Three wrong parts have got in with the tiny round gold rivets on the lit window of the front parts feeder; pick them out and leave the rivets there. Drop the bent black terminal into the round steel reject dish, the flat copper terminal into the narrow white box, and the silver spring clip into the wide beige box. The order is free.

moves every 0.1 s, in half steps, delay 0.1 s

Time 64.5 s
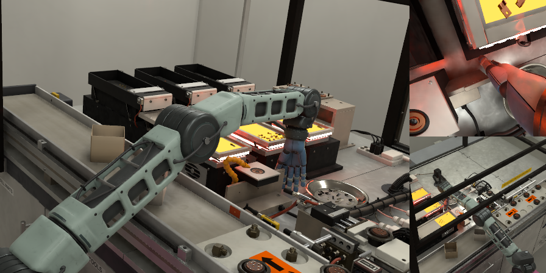C519 R568641584476566428528575559023t547587562i523620582m504626589r485622582l467604571e500595528

hold
Rm500503495
Rm500503496
R498496500m500502497
R496490501m500502496
R496486501502498500500m500500499
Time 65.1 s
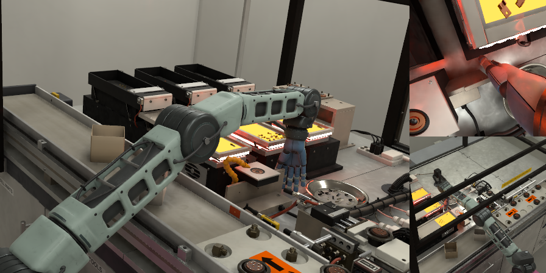C519 R568641584476566428528575559024t547587562i523620582m504627588r485622582l467604571e500595528

R498482499504494499500
R501482496510488498500
R504484493516482496500m500501499
R508482492519476495500m500504495
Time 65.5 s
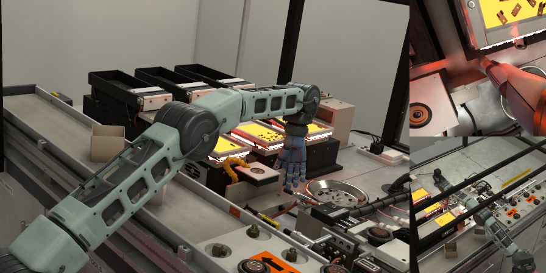C519 R568638584481570431525572565023t547587562i523620582m504625591r485622582l467604571e498589525

R511482493521472495500
R511482495522470497500
R515480494522470499500
R517480496522470499500
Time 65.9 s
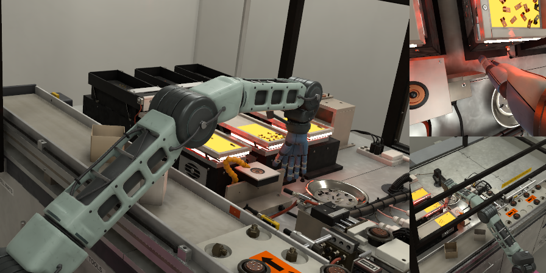C519 R571635583497580440511560579023t547587562i523620582m504626589r485622582l467604571e497581517

R518482498522468499500
R520482499522468499500
R523482501523470501500
R521484503521472501500
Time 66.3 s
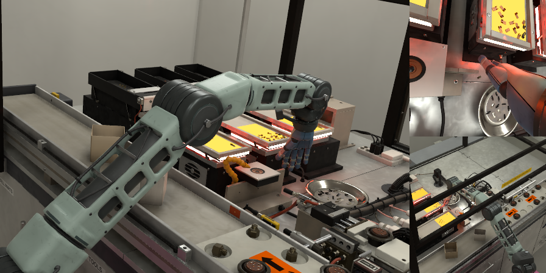C519 R576632584510589455492546589023t547587562i523620582m504626589r485622582l467604571e501578510

R517486504516476500500
R513490503512480499500
R509492502508486500500
R504492501506492501500
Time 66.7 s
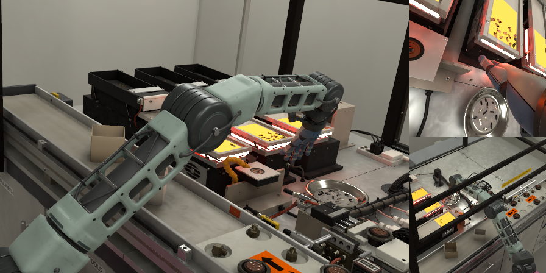C519 R581630585517593468476536590023t547587562i523620582m504626589r485622582l467604571e504580508

hold
hold
R498498500
hold
Rt502499501i499499501
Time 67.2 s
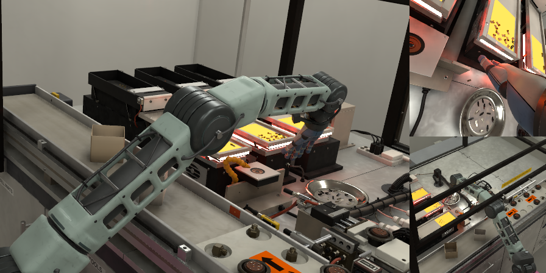C519 R581629585517594470474534590023t547587562i523620582m504626589r485622582l467604571e505580507

Rt514487508i497493508m500487510r500494505l500499501
Rt518464523i493483515m499446516r501466519l501487510
Rt503440536i492476518m501419492r504428507l508451514
Rt469425535i494477514m502430461r506423471l514434490
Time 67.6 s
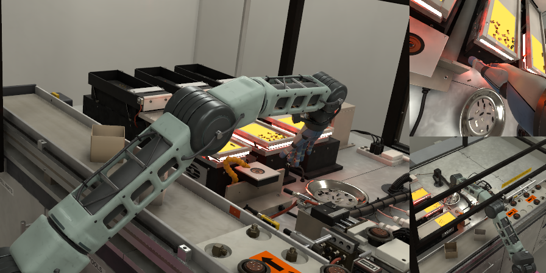C519 R581629585517594470474534590020t564555584i516604596m506569606r487582601l469584584e505580507

Rt450436519m499467459r505451456l513448468
Ri498492503m500493481l511479469
Rt483482498i499497501m501499493l504498484
Rt493493498m500500496r500500496
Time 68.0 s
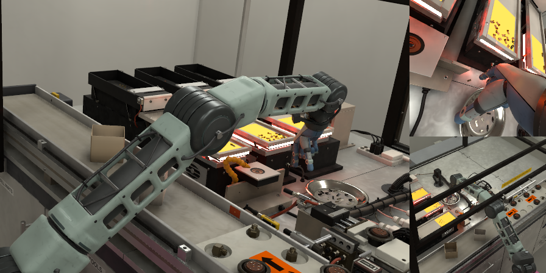C519 R581629585517594470474534590058t517492604i514589604m505536566r492534557l482532553e505580507

Rt496497499l500501497
hold
hold
R498502500500498500500t500504501i500493501
R497506503502496501500t500509500i499486495
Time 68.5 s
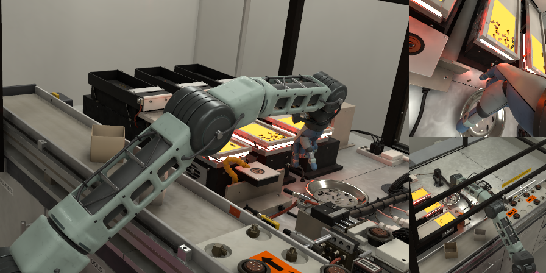C519 R581629585517594470474534590060t513490603i513589604m505536563r492534555l482533550e505580507

R495508505504496501500t500510496i500484489
R495510505504496501500t500512490i500488487
R496512507504496501500t500512487i501490492
R498512507504494501500t500512490i501490497
